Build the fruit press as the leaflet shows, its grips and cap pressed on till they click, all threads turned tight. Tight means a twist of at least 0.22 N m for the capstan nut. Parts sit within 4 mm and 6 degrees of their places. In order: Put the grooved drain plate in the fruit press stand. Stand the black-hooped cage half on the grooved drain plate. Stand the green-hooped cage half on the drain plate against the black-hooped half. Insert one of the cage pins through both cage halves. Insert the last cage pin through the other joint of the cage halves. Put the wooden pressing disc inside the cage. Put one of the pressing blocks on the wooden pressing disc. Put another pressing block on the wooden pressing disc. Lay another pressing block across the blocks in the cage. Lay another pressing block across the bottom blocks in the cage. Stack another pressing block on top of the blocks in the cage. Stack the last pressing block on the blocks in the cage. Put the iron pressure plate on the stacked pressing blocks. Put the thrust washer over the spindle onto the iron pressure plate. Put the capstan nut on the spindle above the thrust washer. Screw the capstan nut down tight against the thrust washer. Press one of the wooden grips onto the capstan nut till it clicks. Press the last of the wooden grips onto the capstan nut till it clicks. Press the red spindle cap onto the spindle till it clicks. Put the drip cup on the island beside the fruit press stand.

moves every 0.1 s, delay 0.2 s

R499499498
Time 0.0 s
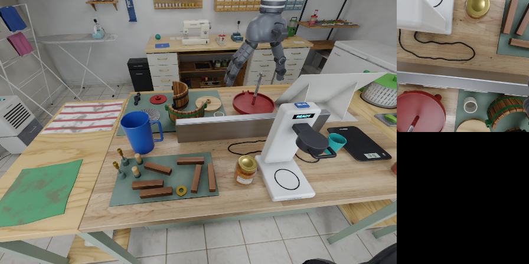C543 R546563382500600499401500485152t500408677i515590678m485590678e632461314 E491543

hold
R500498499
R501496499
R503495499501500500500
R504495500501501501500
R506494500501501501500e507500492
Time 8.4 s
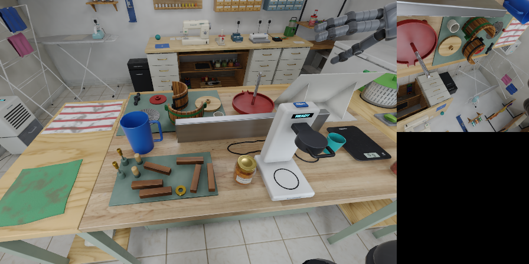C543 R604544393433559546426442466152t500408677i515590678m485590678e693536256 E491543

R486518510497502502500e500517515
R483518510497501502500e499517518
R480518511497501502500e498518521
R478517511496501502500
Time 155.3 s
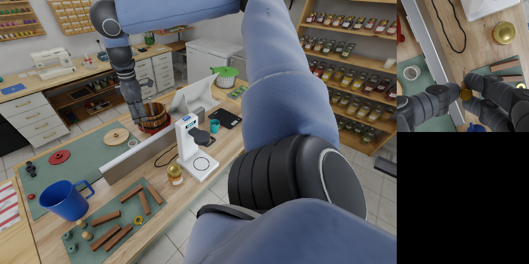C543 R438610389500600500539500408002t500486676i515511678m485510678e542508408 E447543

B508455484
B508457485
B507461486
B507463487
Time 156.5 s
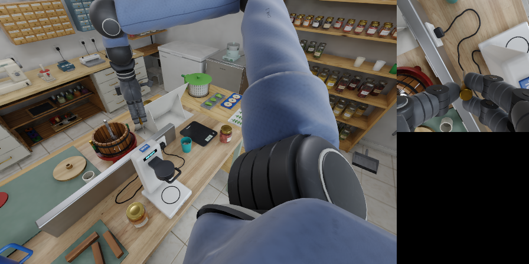C543 R438610389500600500539500408002t500486676i515511678m485510678e541508408 E447543

B501492497
hold
hold
hold
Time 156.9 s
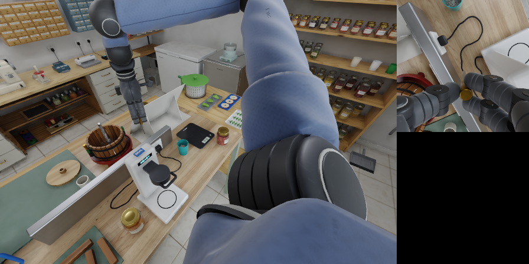C543 R438610389500600500539500408002t500486676i515511678m485510678e541508408 E447543

hold
hold
hold
R491503508500496500500e493492498
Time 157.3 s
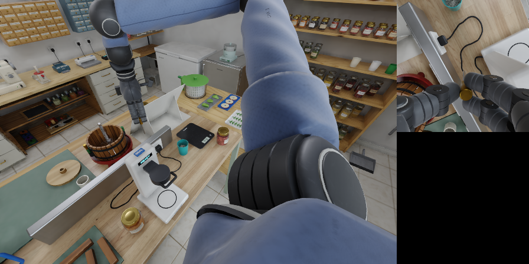C543 R438610389500600500539500408002t500486676i515511678m485510678e542508409 E447543

R480508517500491500500e483488497
R468513528500486500500e471494499
R461517535501483500500e465502501
R457519540501482500500e459504501
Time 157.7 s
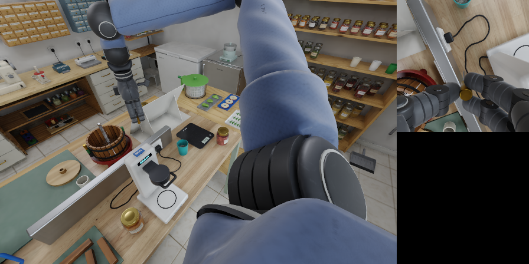C543 R430614396500600499550499413002t500486676i515511678m485510678e534504408 E447543

R456520542501481500500e457507501
R456519542501480501500e455509500
R456519541501480501500
R459518539501481501500
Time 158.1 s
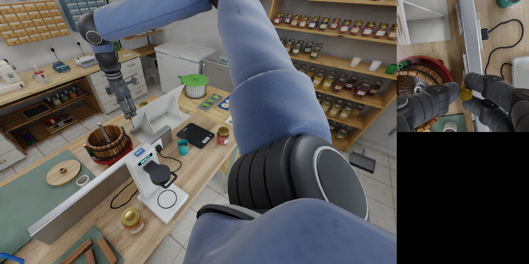C543 R412623414501600499572498430002t500486676i515511678m485510678e515506407 E447543

R459518537501482501500
R461517535502483501500
R462518534502483501500
R473519525502488501500e464524496
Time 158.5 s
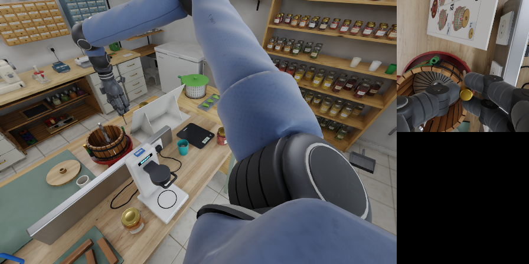C543 R392633433501600499589499454002t500486676i515511678m485510678e495511405 E447543

R485520513501493501500e479527501
R496515504e491518502
Re496508501
hold
